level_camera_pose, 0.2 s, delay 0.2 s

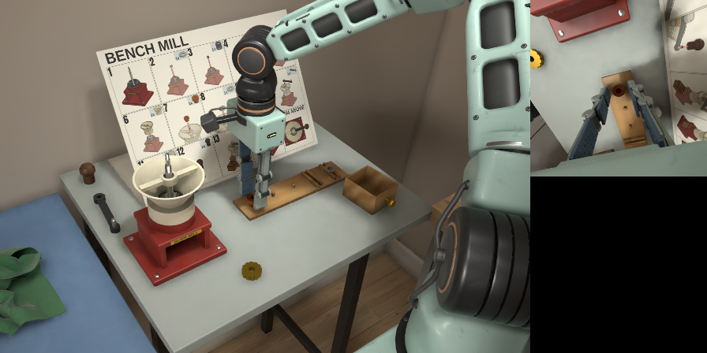R 7 635 762, 1 100 0, -57 1 82, 36. Base. Camera 679, 3 62 79, 100 -5 0
R502659440501600500443501582036 B500500500

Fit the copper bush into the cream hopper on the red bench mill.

hold
